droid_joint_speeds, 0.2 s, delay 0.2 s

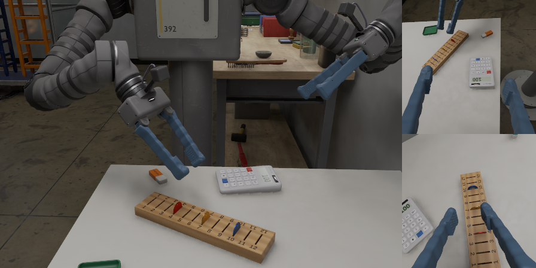R joints 45 23 -48 103 -149 83 -29, 578 37 127, 33 62 -71, 88 -48 0, 42. L joints 1 60 16 119 -102 100 -98, 419 301 229, 22 -75 -63, -96 -4 -29, 124. Camera 1187 92 445, -92 -5 -39, -5 100 0

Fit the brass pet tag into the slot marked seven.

done
